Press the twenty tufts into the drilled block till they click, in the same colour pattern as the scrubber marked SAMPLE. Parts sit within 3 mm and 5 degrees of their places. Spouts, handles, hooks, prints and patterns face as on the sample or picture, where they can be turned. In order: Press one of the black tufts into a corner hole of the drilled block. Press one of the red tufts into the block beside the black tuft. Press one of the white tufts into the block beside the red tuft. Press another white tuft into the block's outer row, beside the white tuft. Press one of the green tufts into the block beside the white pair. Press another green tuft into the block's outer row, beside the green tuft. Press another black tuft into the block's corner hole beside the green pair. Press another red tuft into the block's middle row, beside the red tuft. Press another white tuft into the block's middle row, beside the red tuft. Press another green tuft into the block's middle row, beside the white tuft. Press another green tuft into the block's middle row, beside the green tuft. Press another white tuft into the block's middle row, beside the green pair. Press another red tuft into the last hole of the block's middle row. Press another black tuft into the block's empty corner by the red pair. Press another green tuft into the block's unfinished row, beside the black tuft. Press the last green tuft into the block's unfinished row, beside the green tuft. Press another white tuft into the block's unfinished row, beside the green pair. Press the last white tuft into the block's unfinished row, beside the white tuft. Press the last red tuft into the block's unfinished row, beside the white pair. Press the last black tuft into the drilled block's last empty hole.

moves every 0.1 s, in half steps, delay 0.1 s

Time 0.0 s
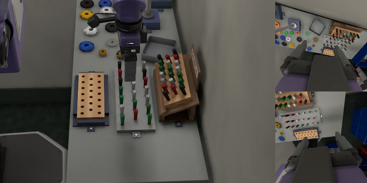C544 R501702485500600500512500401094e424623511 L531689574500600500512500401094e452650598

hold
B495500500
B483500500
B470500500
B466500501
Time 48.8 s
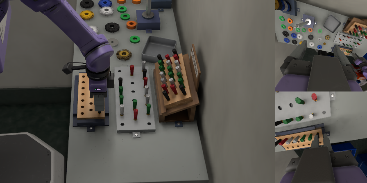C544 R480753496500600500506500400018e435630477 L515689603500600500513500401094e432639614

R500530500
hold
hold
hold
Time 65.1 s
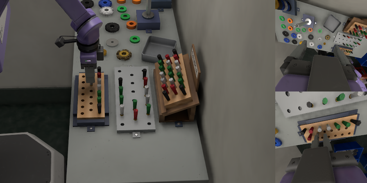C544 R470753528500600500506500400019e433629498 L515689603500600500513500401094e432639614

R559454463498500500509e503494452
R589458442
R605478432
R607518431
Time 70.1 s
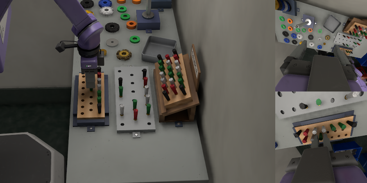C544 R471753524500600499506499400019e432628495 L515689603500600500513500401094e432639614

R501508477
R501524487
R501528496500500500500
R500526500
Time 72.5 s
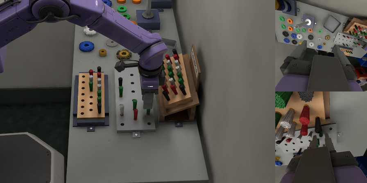C544 R517757503499600500506500400028e456649482 L515689603500600500513500401094e432639614

hold
hold
hold
hold
R500500500500500500473
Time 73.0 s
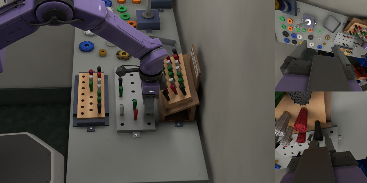C544 R517760503500600499506499400028e457650482 L515689603500600500513500401094e432639614

hold
hold
hold
R500484500
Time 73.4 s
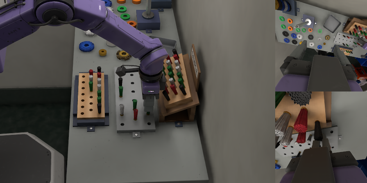C544 R517760503500600499506499400013e457650482 L515689603500600500513500401094e432639614

R500458500
R484428504
R454412513
R421412523
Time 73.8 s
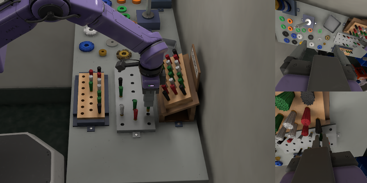C544 R515750504501600500506500400013e452644481 L515689603500600500513500401094e432639614

R394424531
R383442536
R377460537e419438505
R377480537e426450507
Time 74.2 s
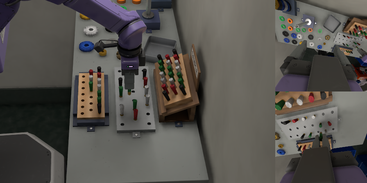C544 R497739509501600500506499400013e437630482 L515689603500600500513500401094e432639614

R377498535e432460510
R383516534e447470519
R392536532e465480527
R417554524
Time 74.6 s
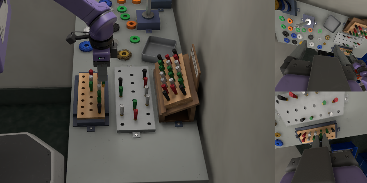C544 R477740515501600499506499400013e427624485 L515689603500600500513500401094e432639614

R452570514
R481566505
R496542501
hold
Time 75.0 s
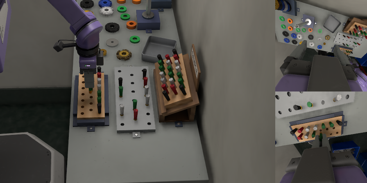C544 R471751517500600499506499400013e431627491 L515689603500600500513500401094e432639614

R500502500
hold
hold
R502508500
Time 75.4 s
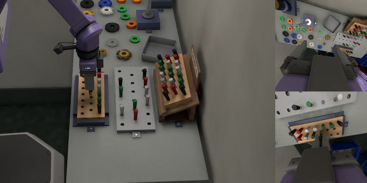C544 R470751517500600500506500400013e431627491 L515689603500600500513500401094e432639614

R502518500
R502532500
R500536500
R500528500
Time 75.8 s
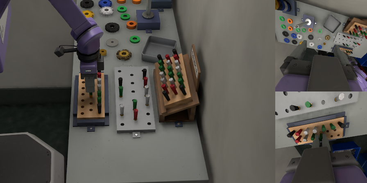C544 R471755517500600500506500400013e435629493 L515689603500600500513500401094e432639614

R500516500
hold
hold
hold
